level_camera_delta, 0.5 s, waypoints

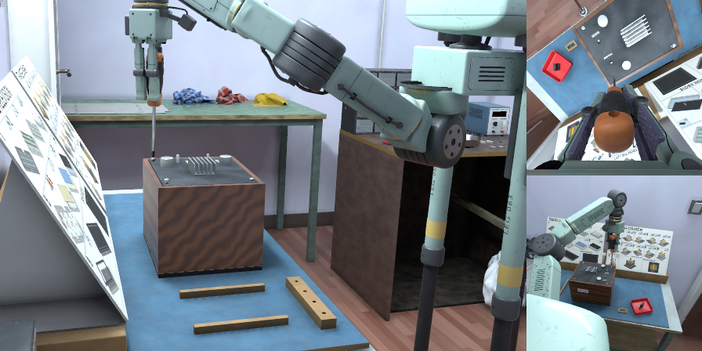R -206 133 1208, 1 100 0, -24 0 -97, 29. Base. Camera 441, 1 24 97, 100 -4 0

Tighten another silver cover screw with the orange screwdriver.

R500496499499405500471 B500500500
